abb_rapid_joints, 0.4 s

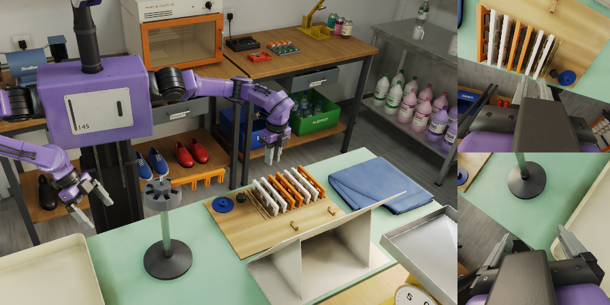R joints 125 46 45 140 50 40 -136, 391 -61 130, 35 44 -83, 78 -62 -1, 94. L joints 147 110 50 111 -46 -140 77, 365 521 183, 1 -1 -100, 29 -96 1, 24. Torso joints 824. Base. Camera 1311 -13 1006, -75 29 -60, 34 94 3
T_ROB_R: MoveAbsJ [125.2,46.0,44.8,140.2,50.5,40.4,-135.7], vmax, fine, tool0;
T_ROB_R: g_MoveTo 94.0;
T_ROB_L: MoveAbsJ [146.7,109.5,49.8,110.9,-46.2,-140.0,76.7], vmax, fine, tool0;
T_ROB_L: g_MoveTo 23.9;
Set_torso [824.0];
Set_base [0.0,0.0,0.0];

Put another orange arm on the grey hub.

T_ROB_R: MoveAbsJ [125.1,45.9,44.8,140.1,50.4,40.5,-135.7], vmax, fine, tool0;
T_ROB_L: MoveAbsJ [146.8,122.2,46.4,109.6,-63.1,-134.6,52.8], vmax, fine, tool0;
